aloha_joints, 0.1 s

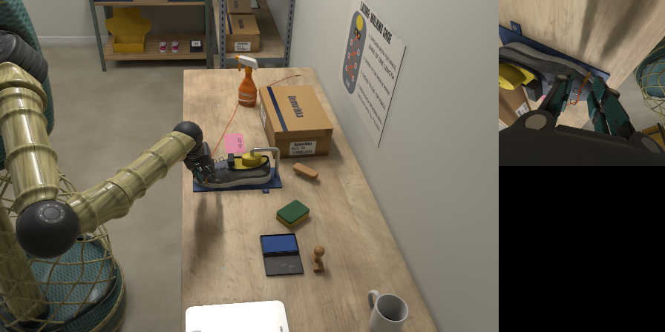R joints 122 113 41 131 -111 -60 -34, 467 -505 91, 38 18 -91, -80 55 -23, 32. Torso joints 776. Base. Camera -181 -1414 1032, 53 57 -63, 75 -66 4
[2.137, 1.972, 0.716, 2.284, -1.939, -1.041, -0.588, 0.29, 0.776, 0.000, 0.000, 0.000]

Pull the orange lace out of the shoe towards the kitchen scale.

[2.137, 1.972, 0.712, 2.284, -1.944, -1.039, -0.582, 0.29, 0.776, 0.000, 0.000, 0.000]
